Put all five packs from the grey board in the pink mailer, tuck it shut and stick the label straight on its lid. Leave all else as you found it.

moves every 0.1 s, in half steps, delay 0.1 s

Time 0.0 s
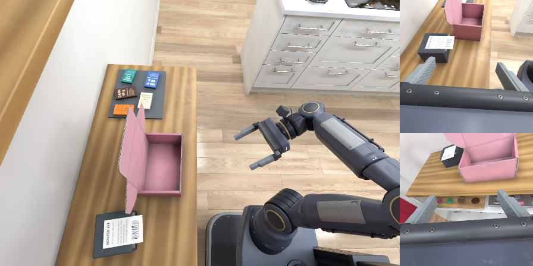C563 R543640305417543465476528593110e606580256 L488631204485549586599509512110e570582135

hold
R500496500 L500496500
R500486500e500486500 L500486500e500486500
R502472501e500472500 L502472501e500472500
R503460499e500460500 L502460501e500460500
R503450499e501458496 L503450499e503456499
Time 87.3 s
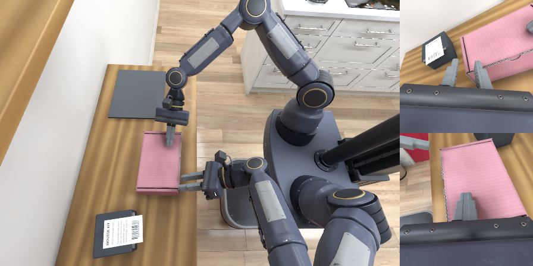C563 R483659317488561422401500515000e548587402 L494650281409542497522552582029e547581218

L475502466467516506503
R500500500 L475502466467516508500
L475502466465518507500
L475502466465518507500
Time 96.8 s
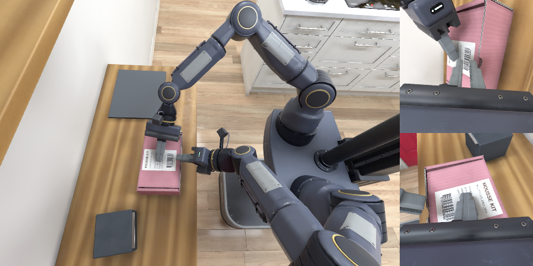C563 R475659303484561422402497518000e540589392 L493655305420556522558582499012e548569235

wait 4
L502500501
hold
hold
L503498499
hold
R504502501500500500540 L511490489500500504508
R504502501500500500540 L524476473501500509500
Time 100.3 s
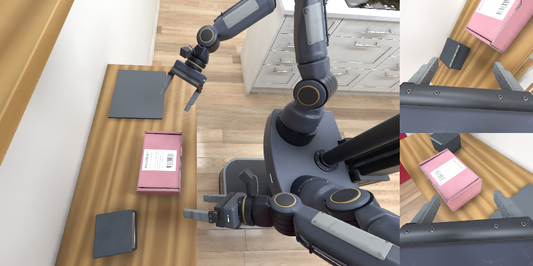C563 R487636349452557433419500559098e580566412 L505638265416553513553573542100e592549219

hold
hold
hold
hold
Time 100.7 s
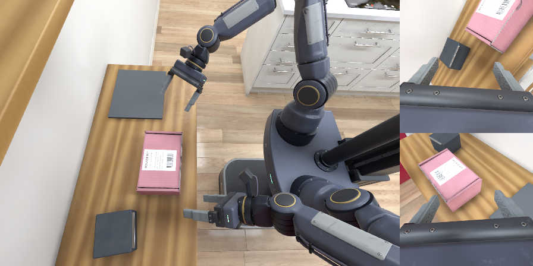C563 R487637349452557434419500559101e580566412 L505638265416553513553573542100e592549219

hold
hold
hold
hold
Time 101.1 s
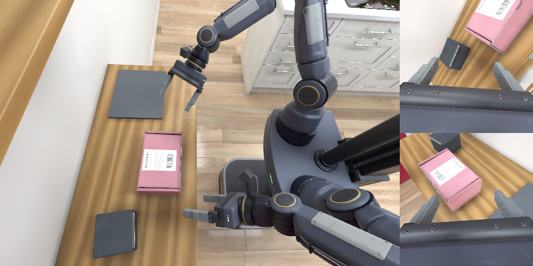C563 R487637349452557434419500559101e580566412 L505638265416553513553573542100e592549219

hold
hold
hold
hold
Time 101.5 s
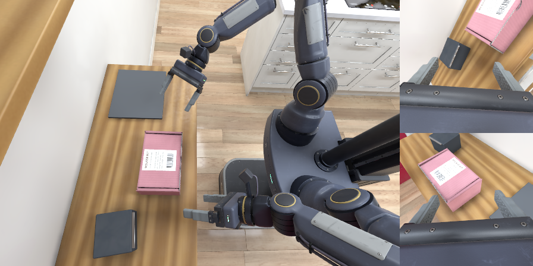C563 R487637349452557434419500559101e580566412 L505638265416553513553573542100e592549219

done
